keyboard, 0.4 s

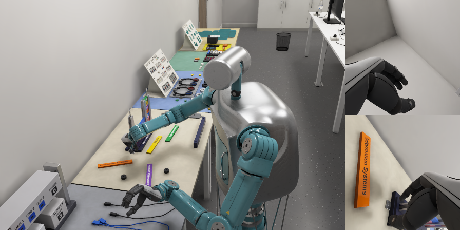R -279 939 1414, 16 91 39, -80 -11 59, 23, tips 15 20 124, 15 73 126, 7 43 74. L -206 785 802, -60 17 -78, 11 98 13, 32, tips 14 -23 125, 21 -70 125, 4 -70 125. Base. Camera 1005, -3 47 88, 100 6 0

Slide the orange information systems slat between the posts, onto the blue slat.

R> a28 f5 s19 k7 e14 j6
